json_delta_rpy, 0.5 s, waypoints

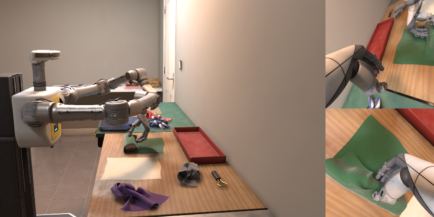R 546 -3 59, -63 -1 -78, 78 2 -63, 33, tips 14 26 134, 25 75 135, 6 75 135, -11 75 131. L 655 263 174, 0 0 -100, -65 76 0, 31, tips 15 -27 134, 25 -74 135, 7 -74 135, -11 -74 131. Base. Camera 522 -1627 571, 11 97 -21, 99 -11 1

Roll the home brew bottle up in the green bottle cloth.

{"right": {"position": {"x": 22.7, "y": -0.2, "z": 27.4}, "rotation": {"roll": 0.0, "pitch": -5.2, "yaw": 0.0}, "grip": 0.47, "thumb": {"thumb_x": -1.0, "thumb_y": -7.0, "thumb_z": 0.0}, "index": {"index_x": 0.0, "index_y": 8.3, "index_z": 0.0}, "middle": {"middle_x": 0.0, "middle_y": 7.9, "middle_z": 0.0}, "ring": {"ring_x": 0.0, "ring_y": 8.0, "ring_z": 0.0}}, "left": {"position": {"x": 0.0, "y": -0.1, "z": 0.0}, "thumb": {"thumb_x": 0.0, "thumb_y": 0.4, "thumb_z": 0.0}, "index": {"index_x": 0.0, "index_y": 0.2, "index_z": 0.3}, "middle": {"middle_x": 0.0, "middle_y": -0.1, "middle_z": 0.0}}}
